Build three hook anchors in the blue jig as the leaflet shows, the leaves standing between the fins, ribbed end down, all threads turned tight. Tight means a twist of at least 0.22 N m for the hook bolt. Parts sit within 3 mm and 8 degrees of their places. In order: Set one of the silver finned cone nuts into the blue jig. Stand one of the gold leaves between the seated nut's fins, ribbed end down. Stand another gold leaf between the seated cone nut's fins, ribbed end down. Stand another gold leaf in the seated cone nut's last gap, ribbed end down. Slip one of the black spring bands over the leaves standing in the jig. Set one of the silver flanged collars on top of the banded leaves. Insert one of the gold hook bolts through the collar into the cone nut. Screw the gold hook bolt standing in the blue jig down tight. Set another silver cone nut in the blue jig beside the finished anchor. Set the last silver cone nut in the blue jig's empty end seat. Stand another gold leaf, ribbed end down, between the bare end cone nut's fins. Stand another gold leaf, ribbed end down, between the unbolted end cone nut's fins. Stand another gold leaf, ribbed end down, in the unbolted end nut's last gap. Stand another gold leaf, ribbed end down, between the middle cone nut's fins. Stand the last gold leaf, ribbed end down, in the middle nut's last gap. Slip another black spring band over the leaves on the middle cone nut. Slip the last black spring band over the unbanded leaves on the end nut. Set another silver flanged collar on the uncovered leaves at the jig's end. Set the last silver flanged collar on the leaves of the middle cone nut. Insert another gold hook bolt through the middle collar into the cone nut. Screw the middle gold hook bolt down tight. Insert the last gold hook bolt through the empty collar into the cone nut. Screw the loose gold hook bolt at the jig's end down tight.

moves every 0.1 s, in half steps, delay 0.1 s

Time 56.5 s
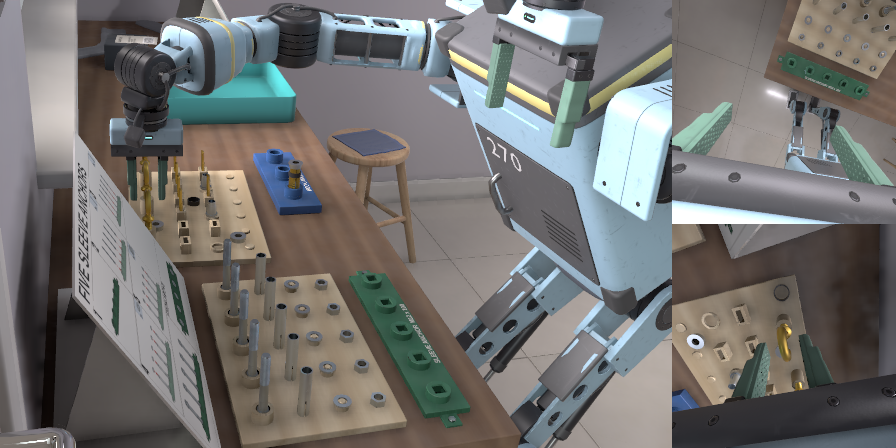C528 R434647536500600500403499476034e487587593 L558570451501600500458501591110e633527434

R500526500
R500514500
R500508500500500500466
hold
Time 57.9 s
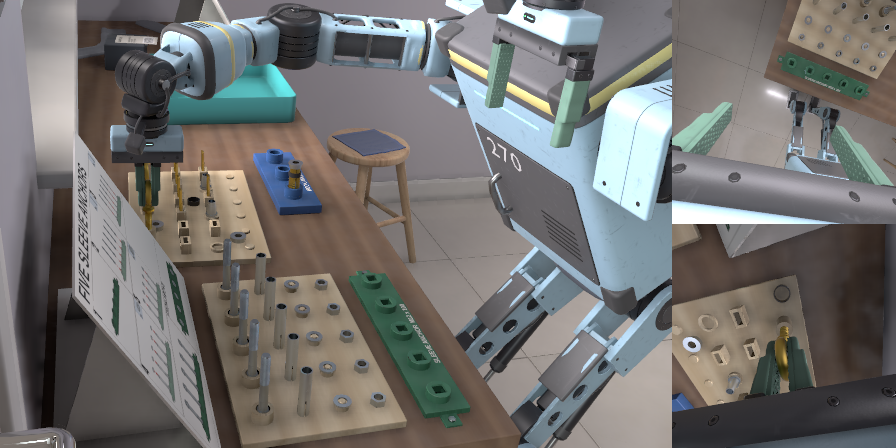C528 R435646536499600500403499475010e487587593 L558570451501600500458501591110e633527434

R551422547500490500500
R567444565499486498500
R581468575499484498500
R589486583499482498500
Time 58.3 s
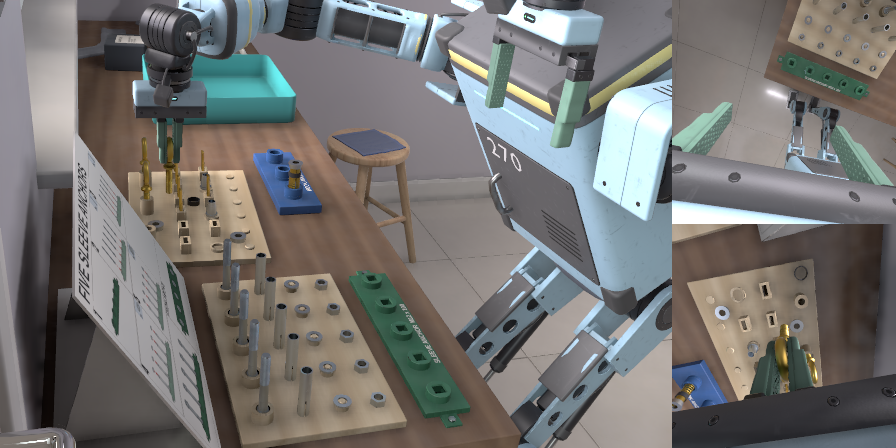C528 R444630545499600500405499469010e488578609 L558570451501600500458501591110e633527434

R598494588501480497500
R601498592501480497500e541504615
R601500594501480497500e550502610
R601502594499480498500
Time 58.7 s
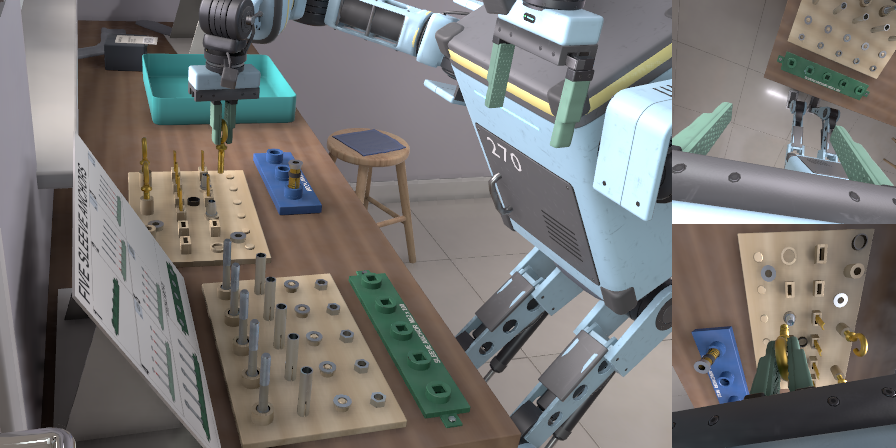C528 R464628564499600500410499456010e495578635 L558570451501600500458500591110e633527433

R601502592501480497500
R592500584501482497500
R579502571501484497500
R556506551499488498500
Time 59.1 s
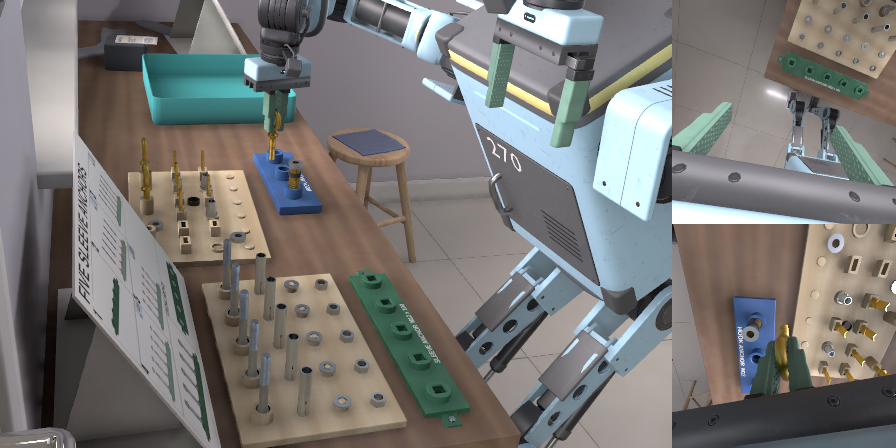C528 R484628583499600500418499443010e508581657 L558570451501600500458501591110e633527434

R533512529
R514512512501498497500
hold
hold
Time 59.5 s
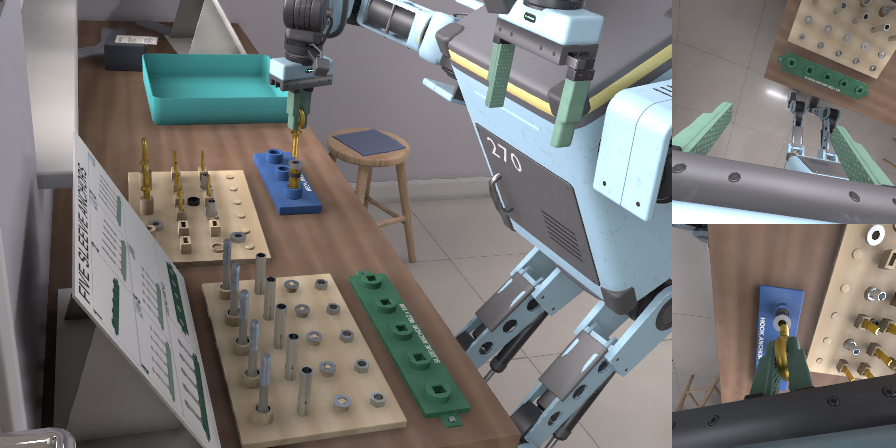C528 R493630591500600500421499439010e515584664 L558570451501600500458501591110e633527434

R500500500
hold
R500504500
R502506499
R502508499
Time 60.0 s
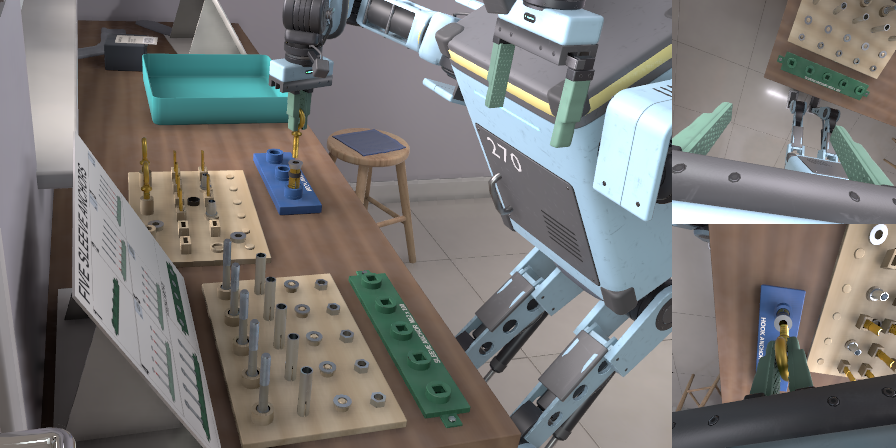C528 R493630591500600500421500439010e515584664 L558570451501600500458501591110e633527434

R502508499
R502510499
R500510500
R500510500
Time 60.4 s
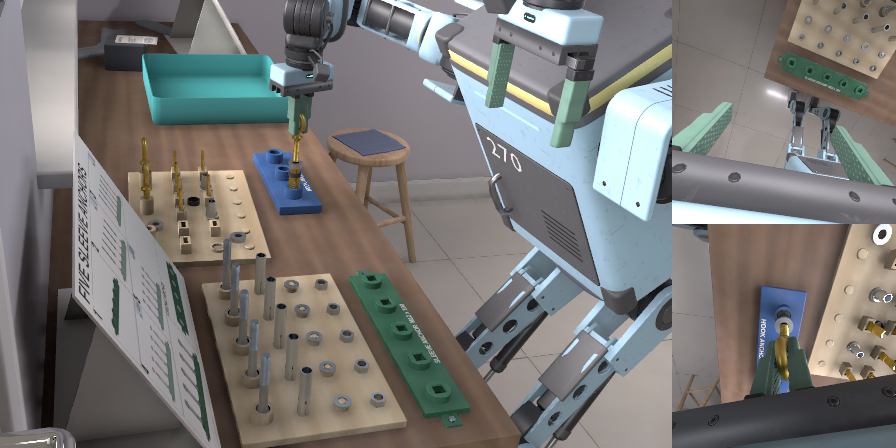C528 R493632591500600500421500439010e515584664 L558570451501600500458501591110e633527434

R500510500
R500512500
R500512500
R500510500
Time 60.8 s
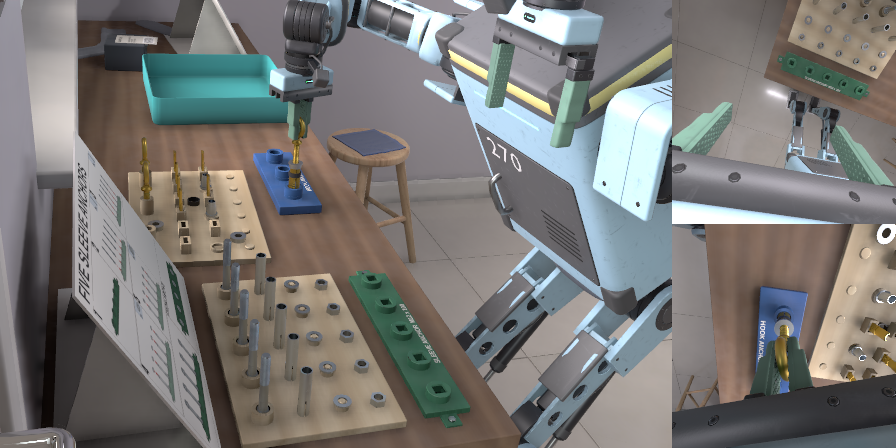C528 R493635591500600500421500439010e515585664 L558570451501600500458501591110e633527434

R500510500
R500510500
R500512500
R500512500
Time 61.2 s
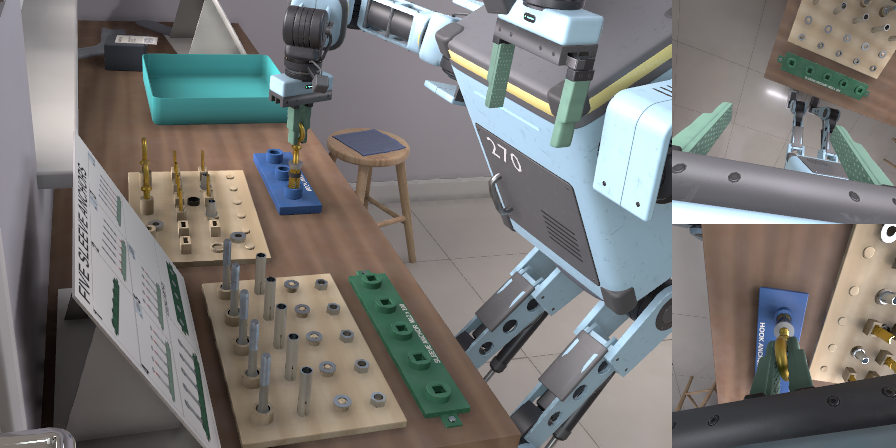C528 R493637591500600500421500439010e515586665 L558570451501600500458501591110e633527434

R500510500
R500510500
R500510500
R500512500
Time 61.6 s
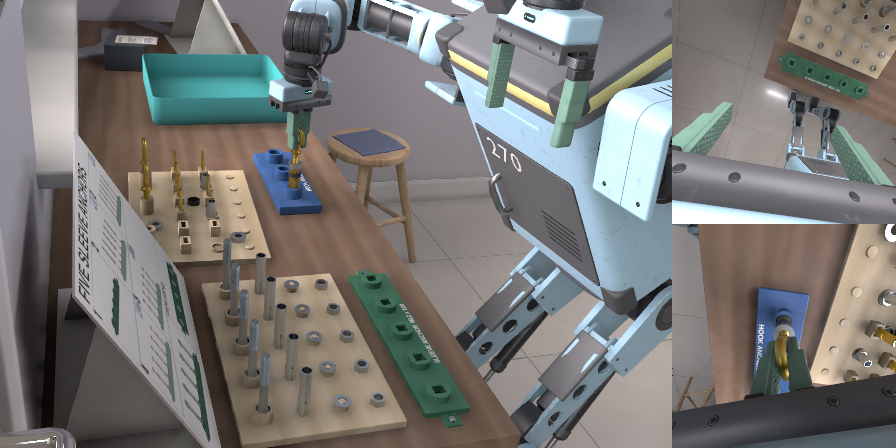C528 R493640591500600500421500439010e515587665 L558570451501600500458501591110e633527434

R500512500
R500510500
R500510500
hold
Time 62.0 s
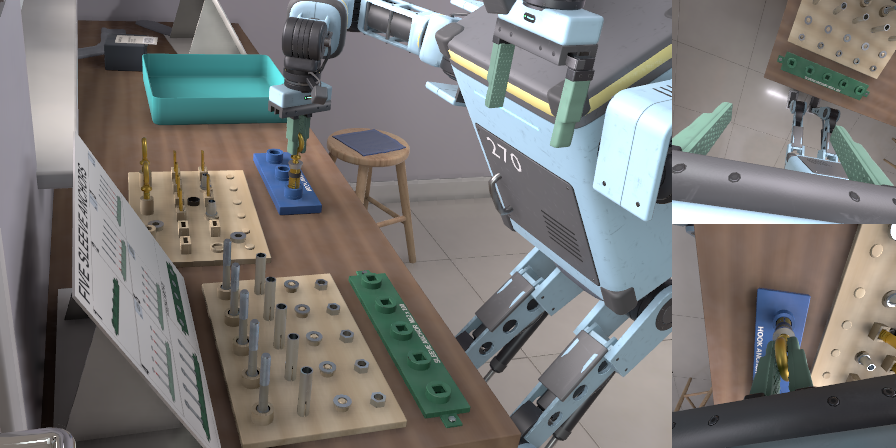C528 R493642591500600500421500439010e515587665 L558570451501600500458501591110e633527434

R500504500
hold
hold
R500504500500526500500e499496503
R500506500500540500540
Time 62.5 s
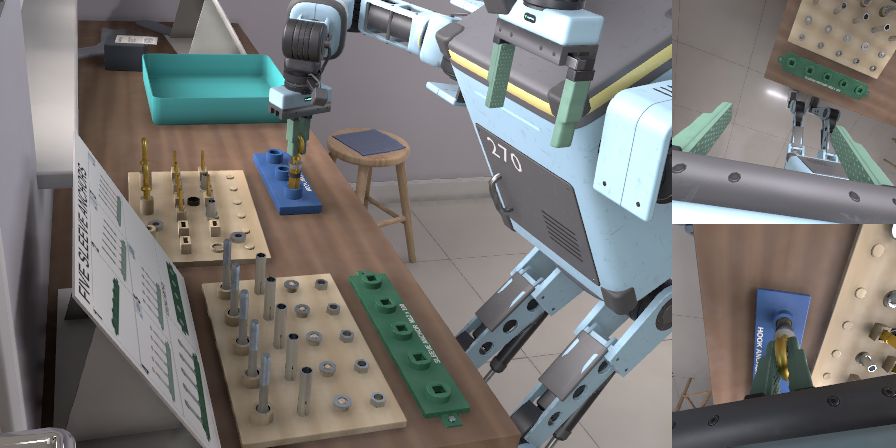C528 R493643591500600500420500441010e515587665 L558570451501600500458501591110e633527434

R500506500500490500540
R500502500500424500538
R500498500500392500500
R500498500500386500500e501496502
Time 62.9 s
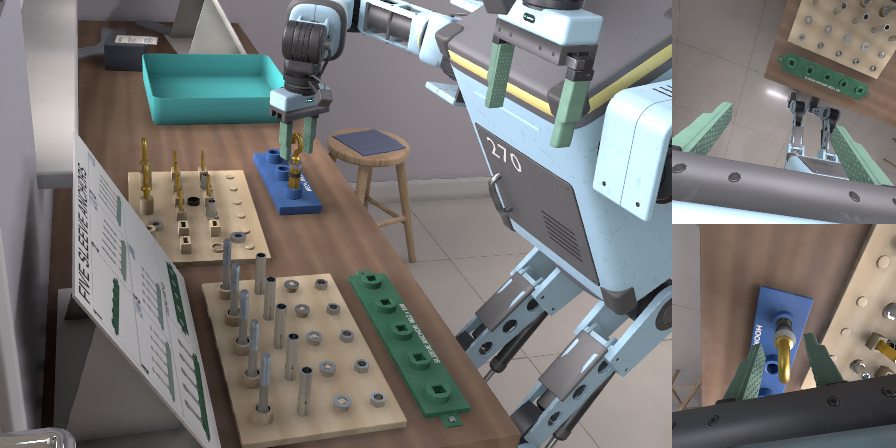C528 R493643591500600500435500424052e515587665 L558570451501600500458501591110e633527434

R500500500500384500500
R500500500500384500500
R501502502502384499500
R500500500500384500500e500496500 Le500502500
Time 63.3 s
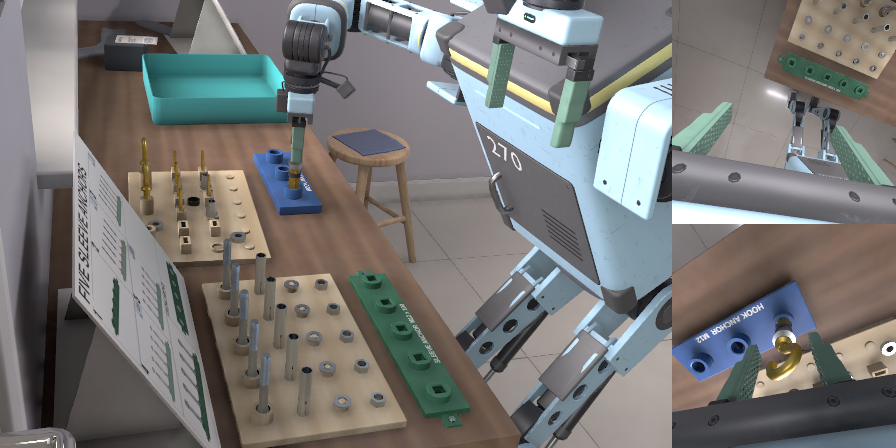C528 R493644591500600500515500401054e515587665 L558570451501600500458501591110e633527433

R500500500500384500500
R500498500500384500500
R500500500502384499500
R500500500502386499500
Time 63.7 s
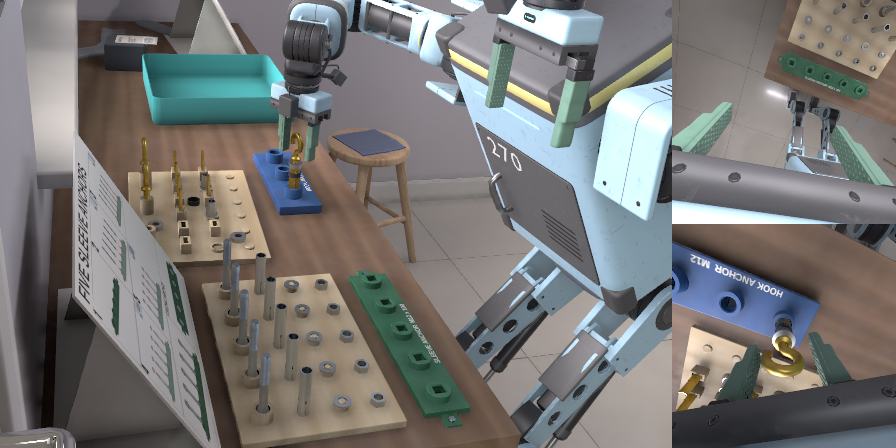C528 R493643591500600500585500447054e515587665 L558570451501600500458501591110e633527433

R500500500500386500500e500498500
R500500500499384498500
R500500500500420500460
R500502500500508500460
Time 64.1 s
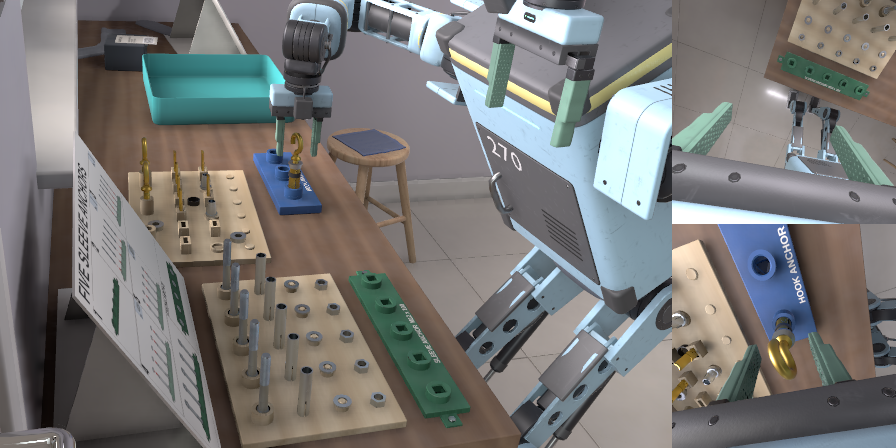C528 R493644591500600500597500526054e515587665 L558570451501600500458501591110e633527433

R498500501500582500460
R500502500500612500467e498496501
R500502500500616500500
R500502500498614501500
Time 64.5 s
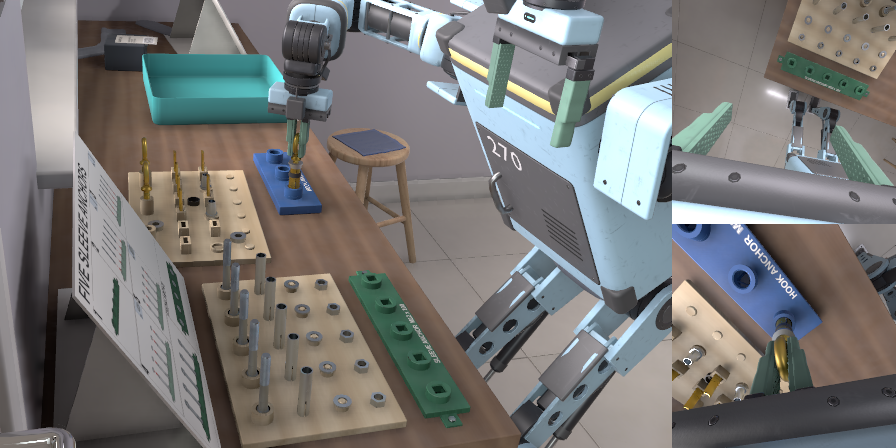C528 R493644591500600500595500470010e515587665 L558570451501600500458501591110e633527433

R500502500498616501500
R500502500500616500500e500496500 Le500502500
R500502500500616500500
R500502500500616500500
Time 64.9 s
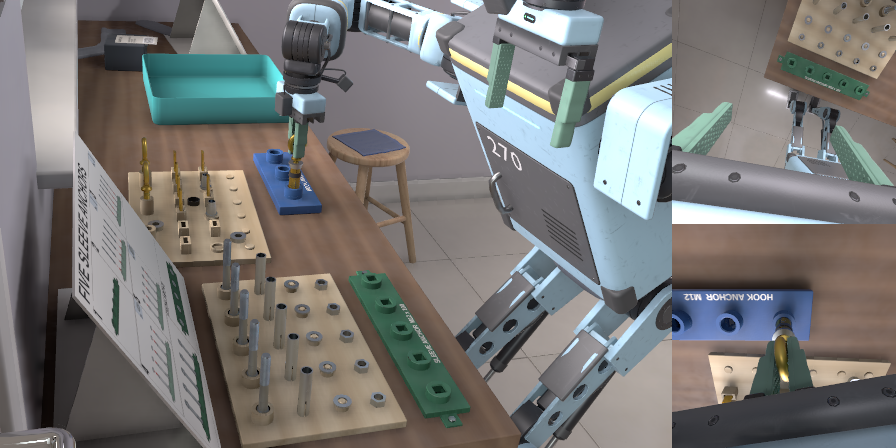C528 R493644591500600500541500409010e515587665 L558570451501600500458501591110e633527433

R500502500500616500500
R500502500498616501500
R502502499498616501500e501498502
R500502500500616500500
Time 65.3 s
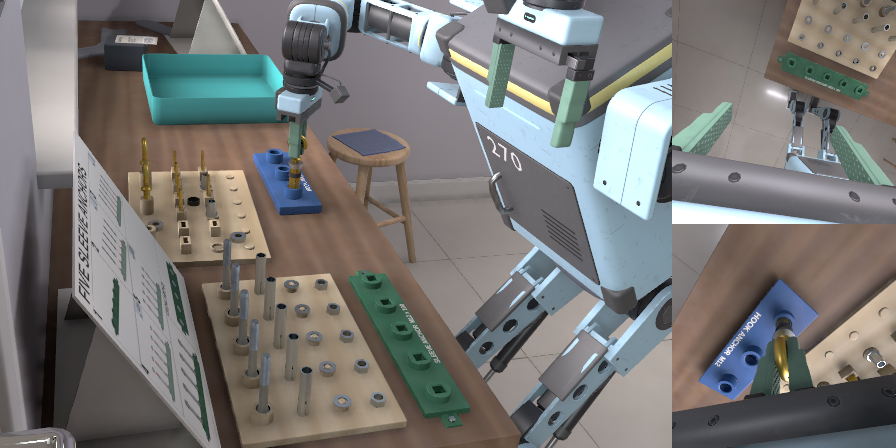C528 R493644591500600500458500409010e515587665 L558570451501600500458501591110e633527433

R499502498500614500540
R500500500500556500540
R500498500500464500535
R500498500500404500500e501496502
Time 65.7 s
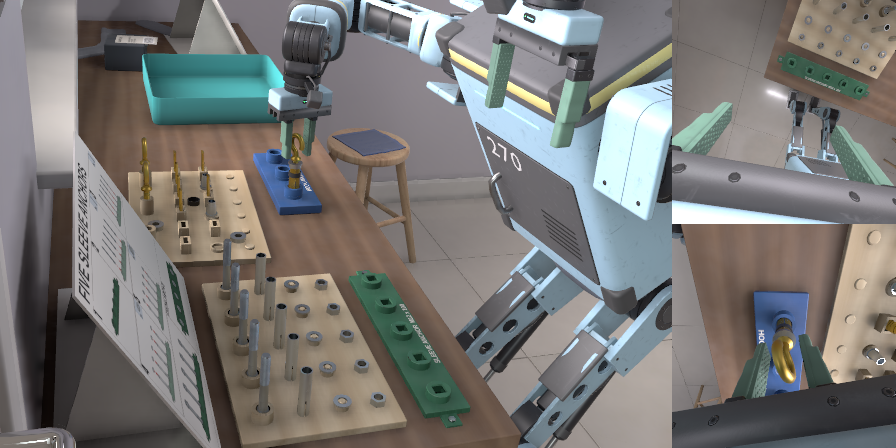C528 R493644591500600500417500444041e515587665 L558570451501600500458501591110e633527433

R500498500500386500500
R500498500500386500500
R500502500501386497500
R500500500502384499500e498498501
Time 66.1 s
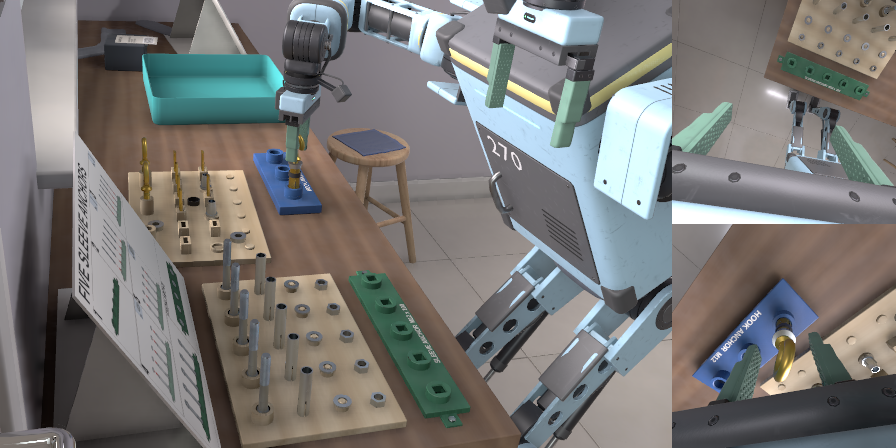C528 R493644591500600500485500401054e515587665 L558570451501600500458501591110e633527433

R500500500500384500500
R500500500500384500500
R500500500500384500500
R500500500500384500500e498496501
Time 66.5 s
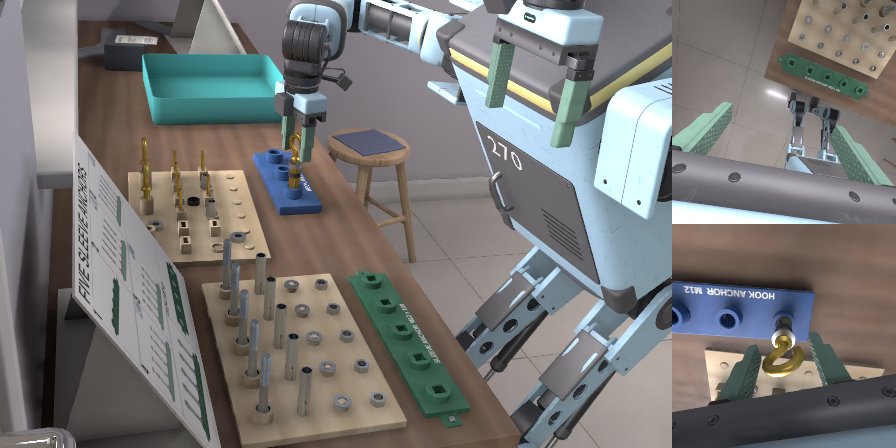C528 R493644591500600500565500424054e515587665 L558570451501600500458501591110e633527433

R500500500500384500500
R500500500502384499500
R500500500502386499500
R500500500500396500460
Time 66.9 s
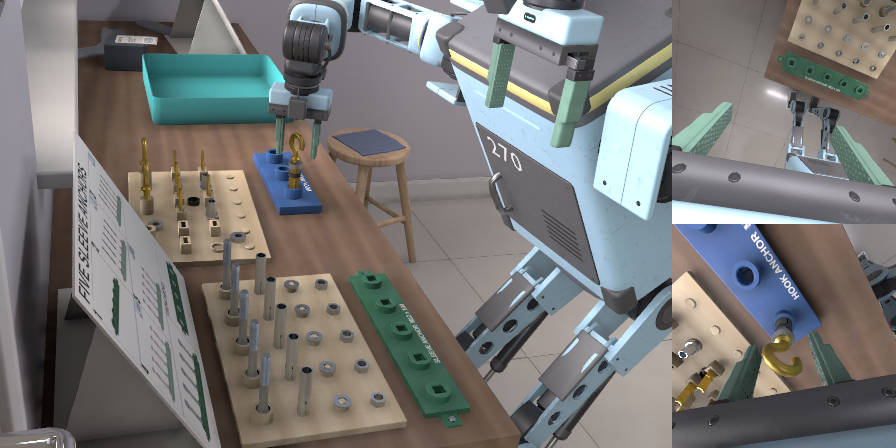C528 R493644591500600500600500499054e515587665 L558570451501600500458501591110e633527433

R500500500500470500460e500494500 Le500502500
R500502500500558500460
R500500500500604500468
R500502500500614500500
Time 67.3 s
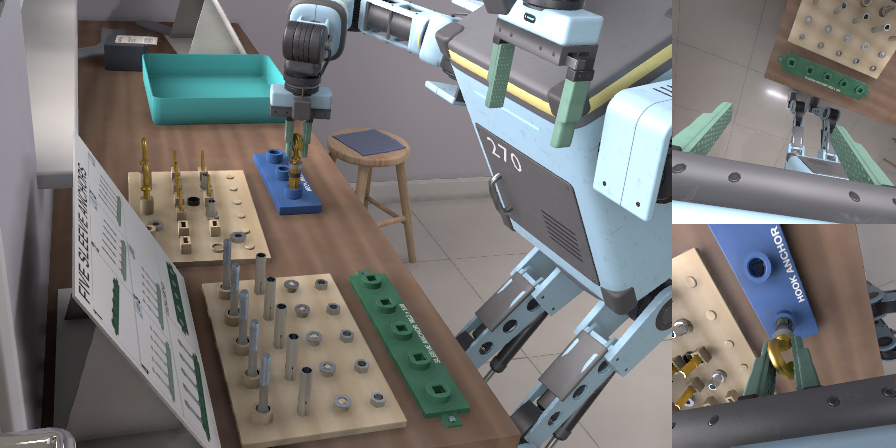C528 R493644591500600500600500500011e515587665 L558570451501600500458501591110e633527433

R500502500498616501500
R500502500498616501500e501498502
R500502500500616500500
R500502500500616500500
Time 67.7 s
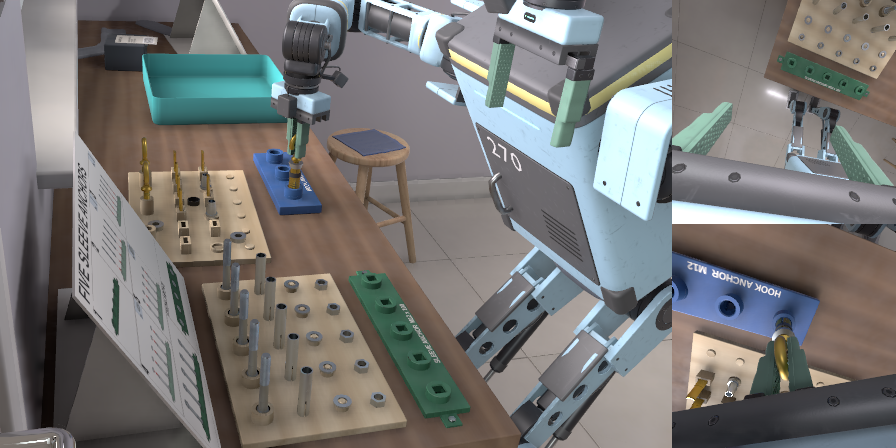C528 R493644591500600500566500425010e515587665 L558570451501600500458501591110e633527433

R500502500500616500500
R502502499498616501500e501498502
R502502499498616501500
R500502500498616501500
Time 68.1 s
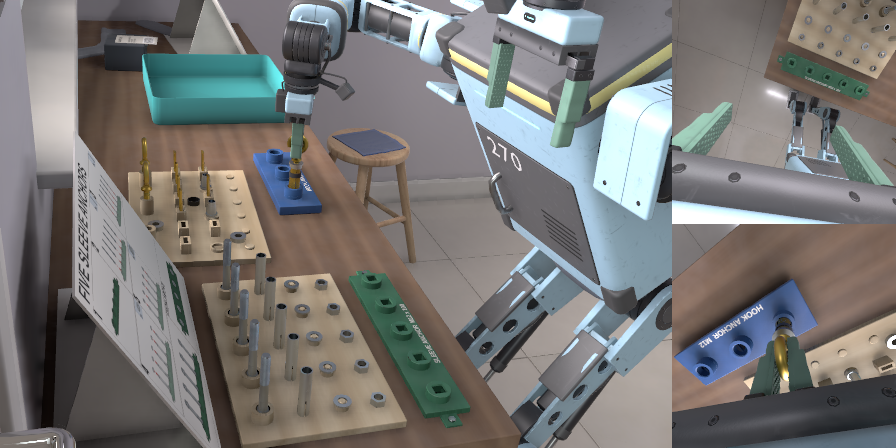C528 R493644591499600500486500401010e515587665 L558570451501600500458501591110e633527433

R500502500497616499500
R500502500497616499500e497498499
R499502498500588500540
R501500497500502500540
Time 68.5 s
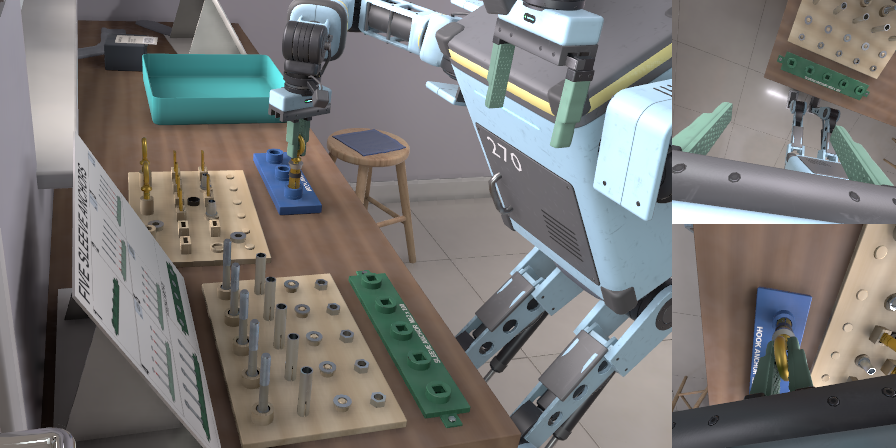C528 R493644591500600500417500444011e515587665 L558570451501600500458501591110e633527433

R500498500500424500536
R501498502499390498500
R500500500500384500500e498496501
R500500500500384500500
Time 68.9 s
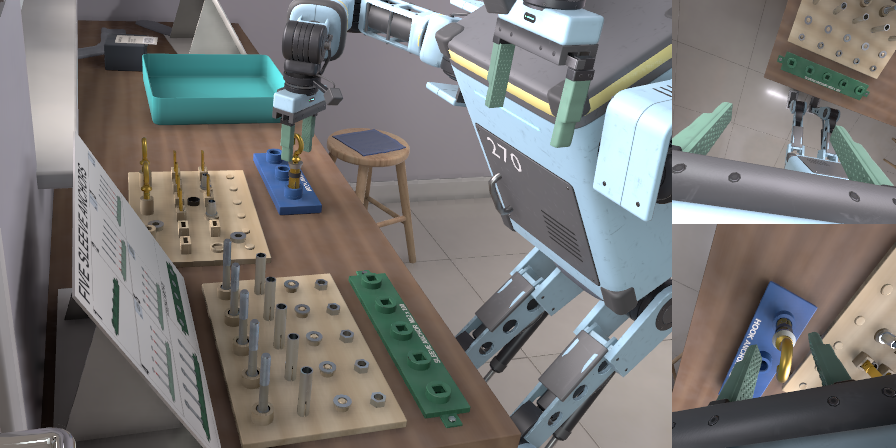C528 R493644591500600500457500410054e515588665 L558570451501600500458501591110e633527433

R500498500500384500500
R500500500502384499500
R500500500502384499500
R500500500500384500500e498496501
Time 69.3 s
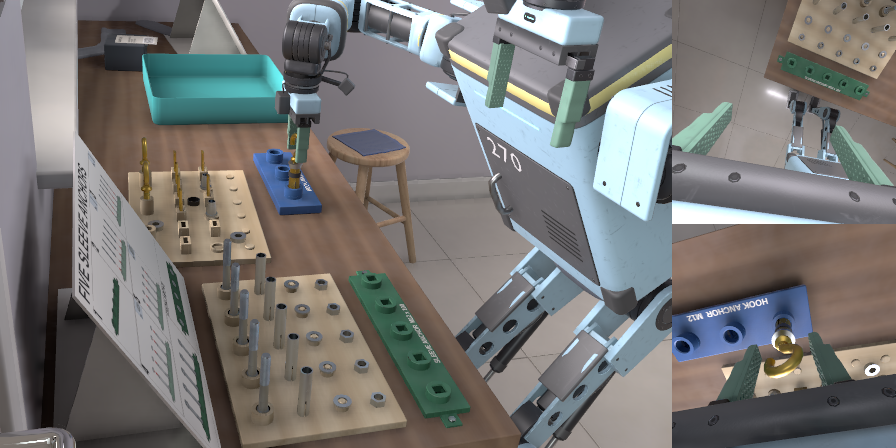C528 R493644591500600500540500408054e515587665 L558570451501600500458501591110e633527433

R500500500500386500500
R500500500500386500500
R500502500502384499500
R498500501500384500500
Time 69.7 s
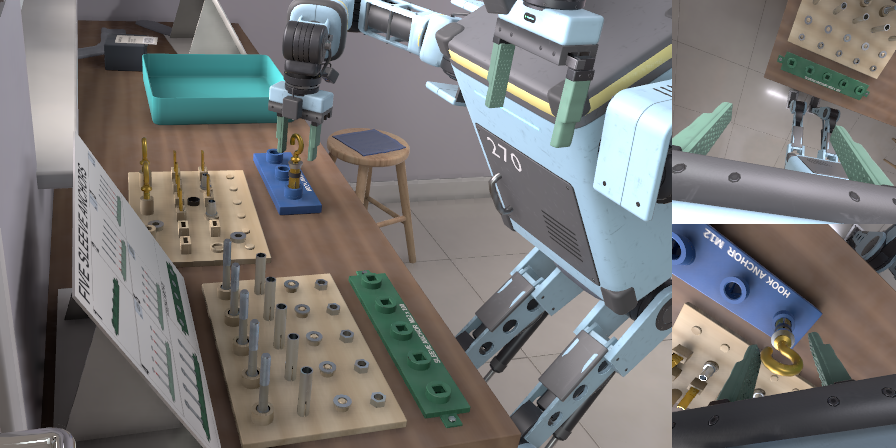C528 R493644591500600500595500469054e515587665 L558570451501600500458501591110e633527433

R500500500499384498500e501496502
R500500500500410500500
R500500500500456500500
hold
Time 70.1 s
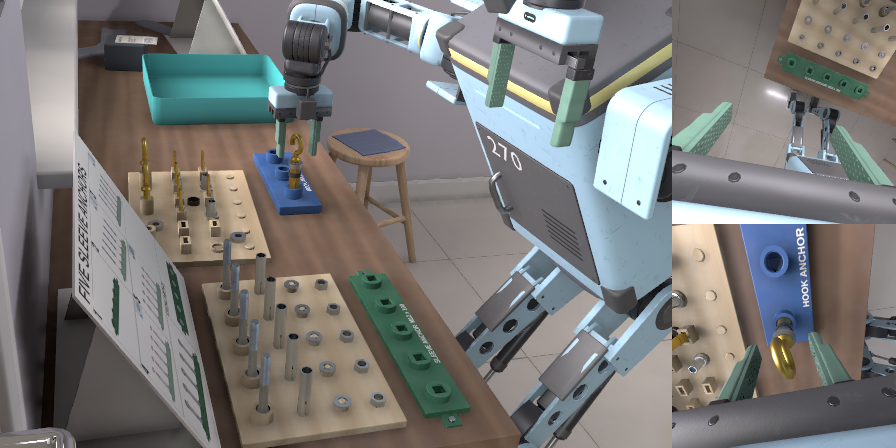C528 R493644591499600500592501540054e515587665 L558570451501600500458501591110e633527433

hold
R500500500500548500460
R500500500500594500460
R500500500500614500460
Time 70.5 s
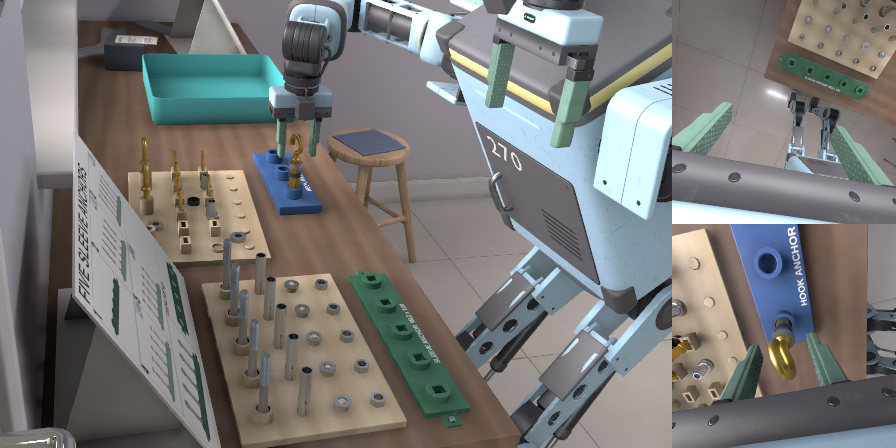C528 R493644591500600500598500519043e515587665 L558570451501600500458501591110e633527433

R500500500500616500464e498496501
R500502500500616500500
R499502498501616502500
R500500500501616502500
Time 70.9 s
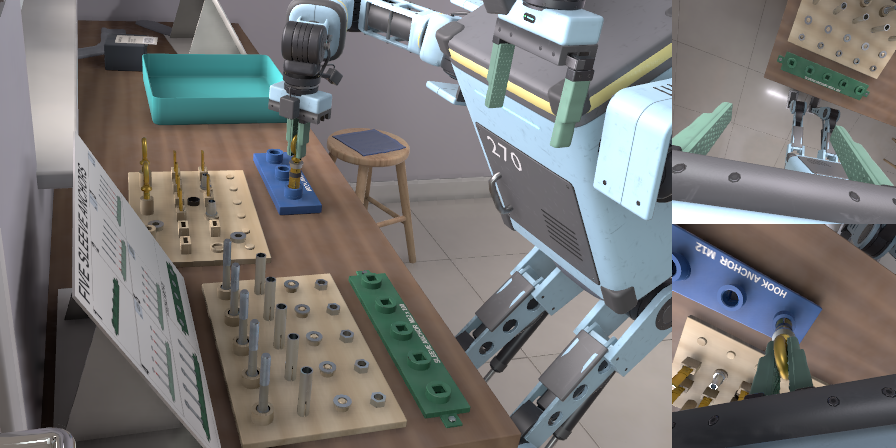C528 R493644591500600500579500438010e515587665 L558570451501600500458501591110e633527433

R500500500498616501500e501498504
R500500500498616501500
R500500500498616501500
R500500500500616500500
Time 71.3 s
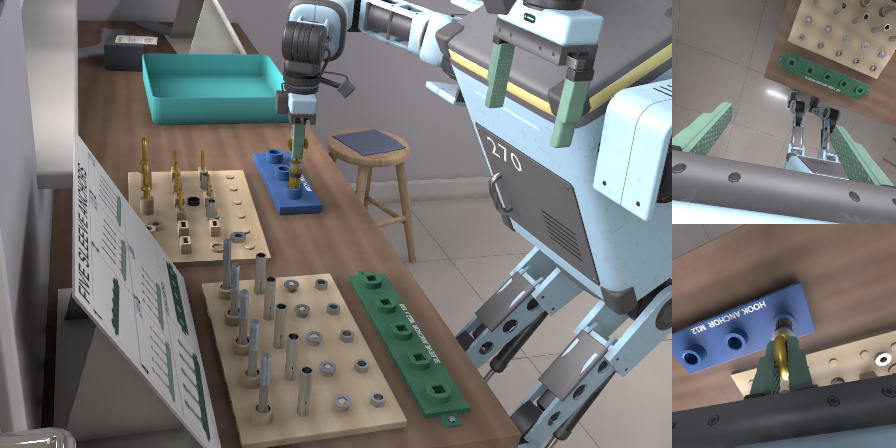C528 R493644591500600500505500400010e515587665 L558570451501600500458501591110e633527433

R499500498500616500500e498496501
R499500498500614500500
R500500500500614500500
R500500500500580500540
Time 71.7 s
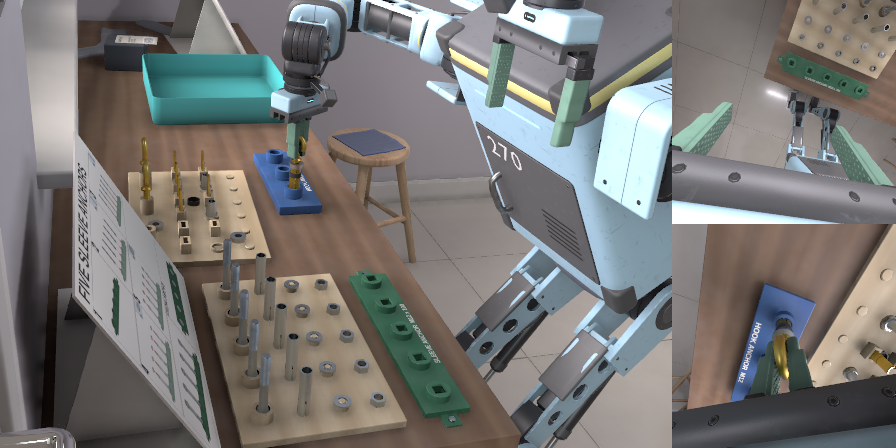C528 R493644591500600500429500430010e515587665 L558570451501600500458501591110e633527433

R500500500500494500540
R500500500500420500540
R500500500500388500528e500494500 Le500502500
R500500500500384500500
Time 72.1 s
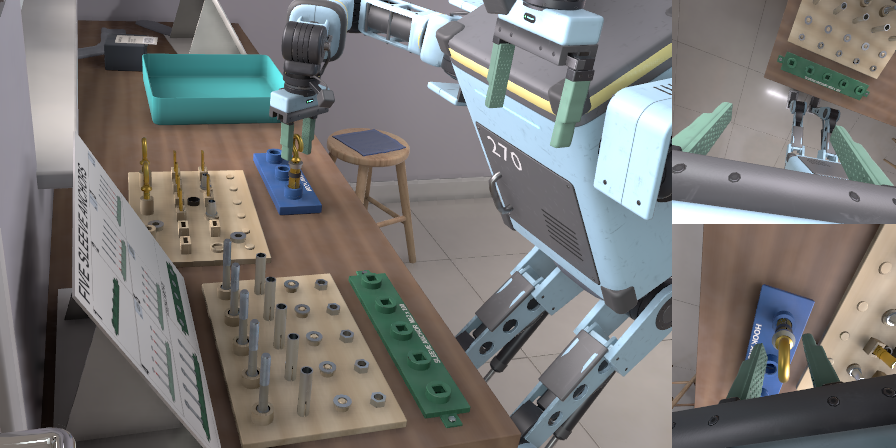C528 R493644591500600500440500420048e515588665 L558570451501600500458501591110e633527433

R500498500500384500500
R501500502502384499500
R500500500500384500500
R500500500500384500500e497498499
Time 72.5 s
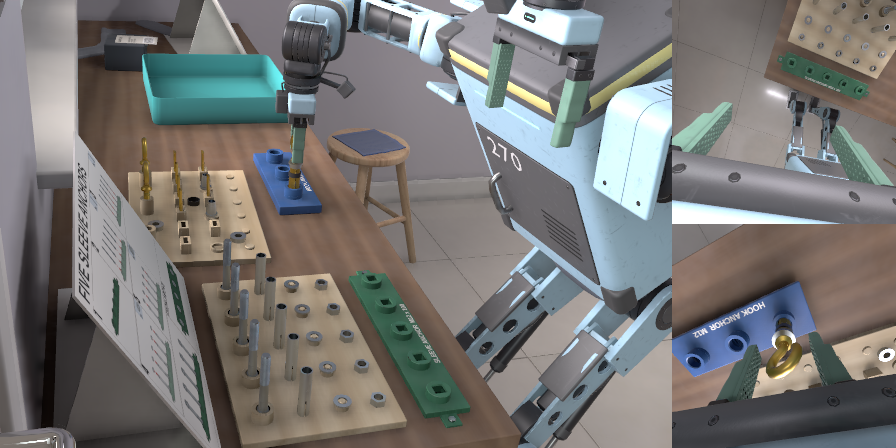C528 R493644591500600500521500402054e515587665 L558570451501600500458501591110e633527433

R500500500500386500500
R500500500500386500500
R500500500500384500500
R500500500502384499500e498496501
